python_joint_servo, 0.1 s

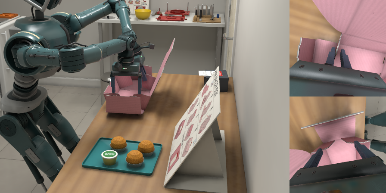R joints 101 37 -96 104 -82 88 -25, 445 -130 97, 1 0 -100, -100 -2 -1, 102. L joints 118 30 -123 111 -96 61 -99, 486 119 71, 36 0 -93, 1 -100 0, 18. Torso joints 339. Base. Camera 762 -1705 723, -14 92 -38, 99 15 0
right.servo_j([1.756, 0.640, -1.673, 1.813, -1.432, 1.537, -0.431])
right.gripper.move(0.102)
left.servo_j([2.052, 0.532, -2.145, 1.942, -1.673, 1.059, -1.722])
left.gripper.move(0.018)
torso.move(0.339)
base.move(0.000, 0.000, 0.000)

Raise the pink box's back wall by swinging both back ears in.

right.servo_j([1.746, 0.642, -1.682, 1.824, -1.444, 1.525, -0.425])
left.servo_j([2.138, 0.557, -2.113, 1.986, -1.588, 1.110, -1.743])
left.gripper.move(0.058)
